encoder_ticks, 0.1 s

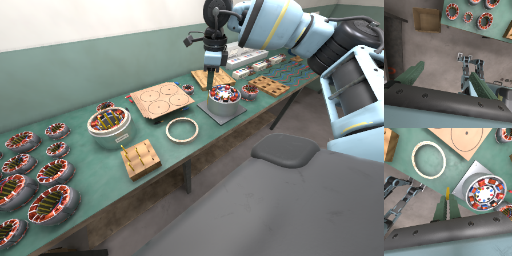R joints 141 59 -97 97 -77 100 -7, 509 -358 215, 0 1 -100, 71 -71 -1, 8. L joints 53 127 14 104 137 -114 21, 279 433 434, 0 0 -100, 0 -100 0, 110. Torso joints 365. Base. Head -36 48. Camera 193 -46 464, 54 -39 -74, -59 -81 0
3655,2724,948,3154,1167,3184,1973,8,2652,3495,2205,3232,3612,755,2291,110,365,0,0,2048,1638,2595

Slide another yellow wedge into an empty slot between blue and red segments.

3653,2773,950,3096,1138,3207,1974,7,2652,3495,2205,3232,3611,755,2291,110,365,0,0,2048,1639,2594
